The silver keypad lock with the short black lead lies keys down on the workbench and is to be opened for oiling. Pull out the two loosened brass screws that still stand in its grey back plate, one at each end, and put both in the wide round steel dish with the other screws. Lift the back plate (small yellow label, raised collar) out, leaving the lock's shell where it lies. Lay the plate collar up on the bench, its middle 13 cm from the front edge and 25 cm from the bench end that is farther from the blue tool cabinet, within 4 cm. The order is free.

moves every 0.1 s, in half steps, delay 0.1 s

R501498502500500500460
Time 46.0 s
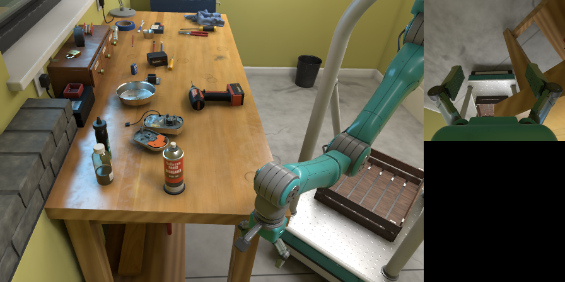C537 R538672369500600500425500566096

R501492502497500502460
R501484502493500507460
R502466503487500513500
R502442503485500517460
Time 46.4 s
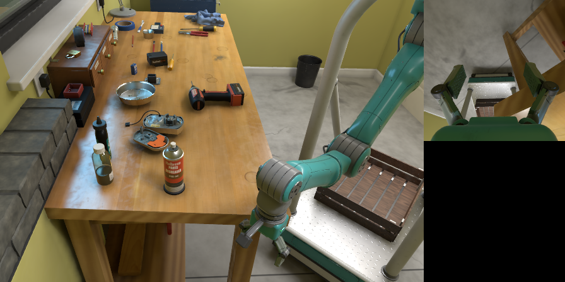C537 R538670369496600496425500566085

R499426506480502520460
R493426512478504521460
R483434530477508524479
R474442548477512524500
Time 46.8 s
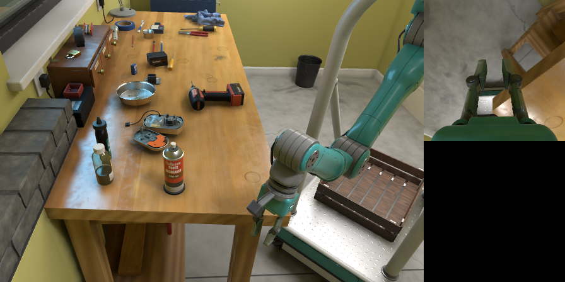C537 R537655371480596482427498568017

R464452566480516520500
R457460580485518514500
R453466590493520507500
R454472594498522501500
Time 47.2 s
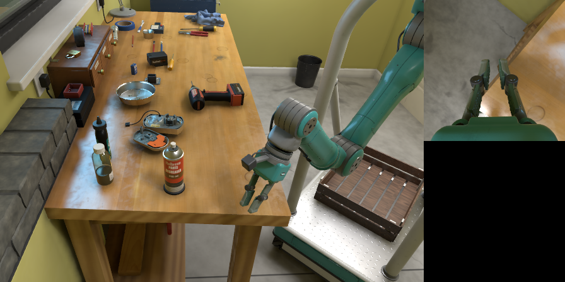C537 R529645387464589473436498577015

R455478596501524497500
R455482596501524497500
R453486597499524498500
R453488597500524500500
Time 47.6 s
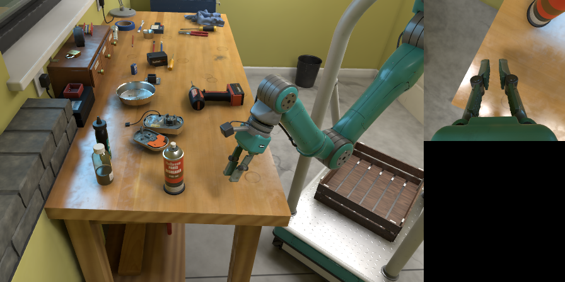C537 R519641408461590479451499587015

R453490597500524500500
R453492597498526501500
R453494597498526501500
R456494598499524498500
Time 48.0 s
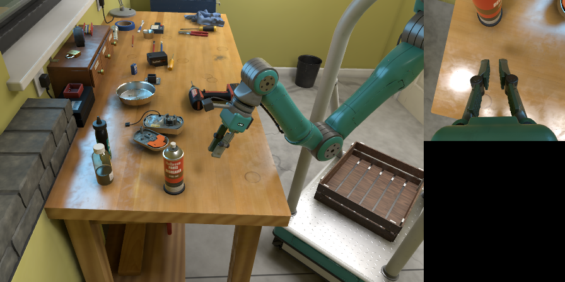C537 R508639429458590485468501595015

R456494598499524498500
R455494596500524500500
R455492596501524497500
R456492598500522496500
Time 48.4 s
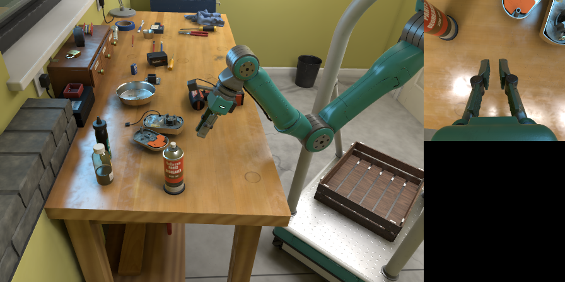C537 R498639451457590492486502599015

R456492595501522494500
R457488592501522494500
R462488582500518496500
R470488567499514498500
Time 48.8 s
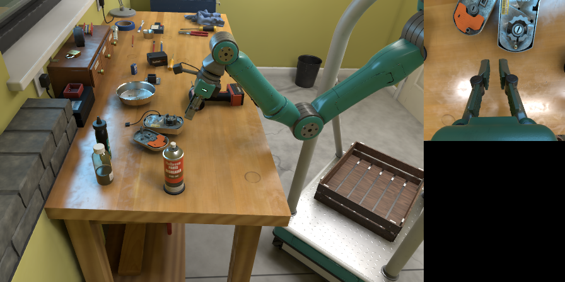C537 R488637471461592499502503600015

R478490547500510500500
R488490529501506502500
R495494518501504502500
R498494508
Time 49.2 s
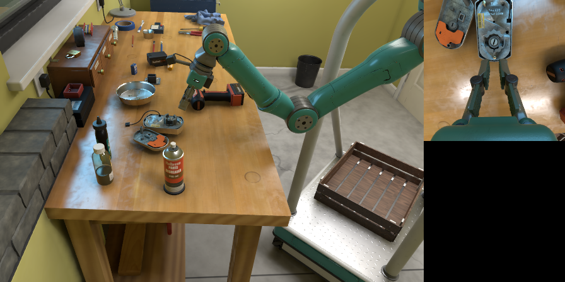C537 R484636481461592501509503600015

R500496504
hold
hold
R503496501
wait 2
R504494500
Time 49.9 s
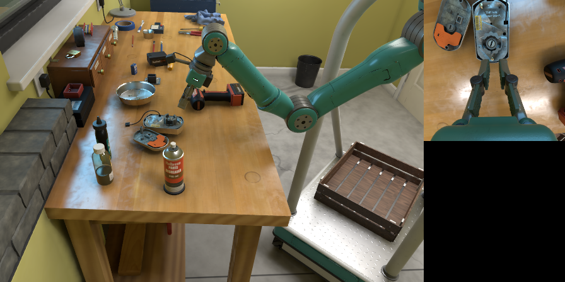C537 R484635482461592501509503600015

hold
R503494501
hold
hold
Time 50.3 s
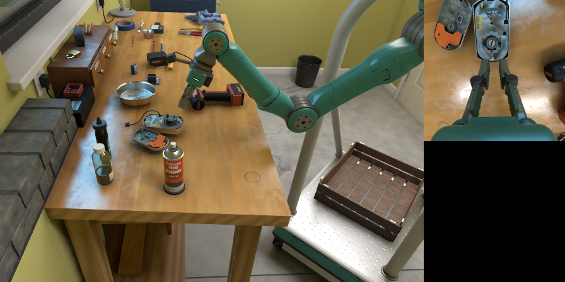C537 R484635481461592501509503600015

R502514499500500496500
R502530496501500490500
R500540493501500487500
R500544493502500484500
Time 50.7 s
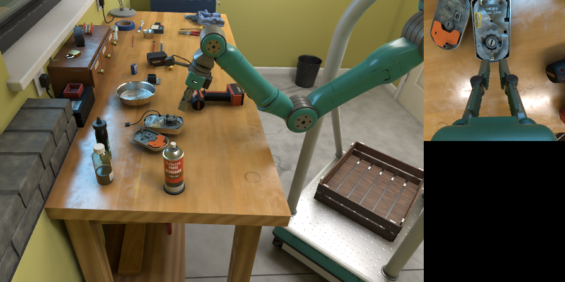C537 R484639481465594501509502600015

R501542494502500484500
R502534499501502487500
R503522501
R503512501
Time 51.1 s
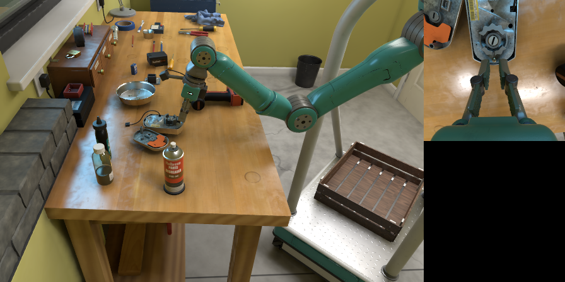C537 R483648480475597503510500599015

R503506501
R503502501
hold
hold
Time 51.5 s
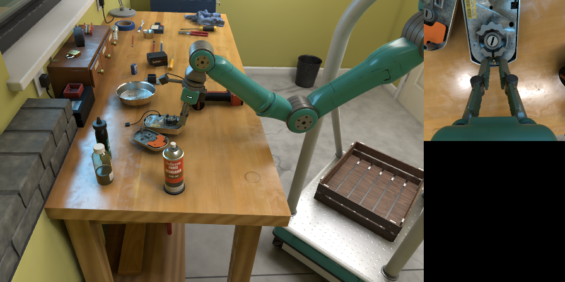C537 R483651480476597503510500599015

R500496500500500500485
hold
hold
hold
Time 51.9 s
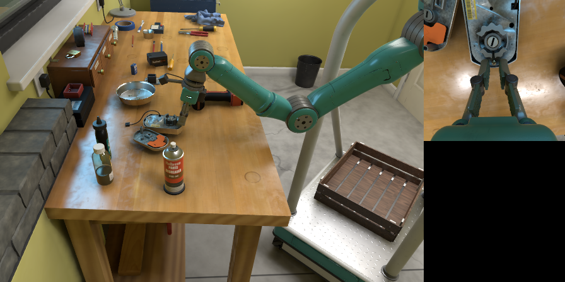C537 R483650480476597503510500599014

hold
hold
hold
hold
R503486501
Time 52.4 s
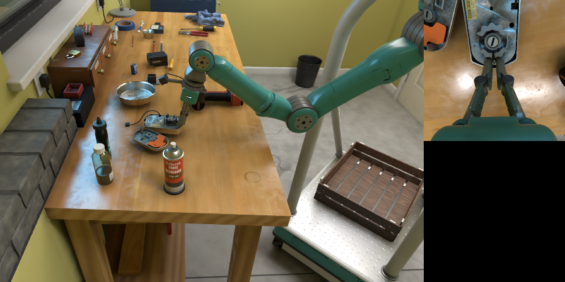C537 R483650480476597503510500599006

R503472501499498503500
R504460502500498507500
R502456506499500510500
R489458516498500508500
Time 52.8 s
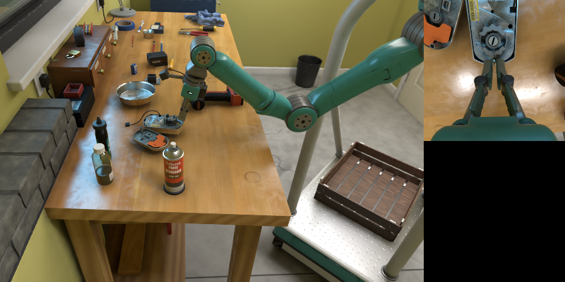C537 R483646480473596502509500600006

R476466532500498504500
R460476552502498506500
R446484568503498508500
R442494576503496508500
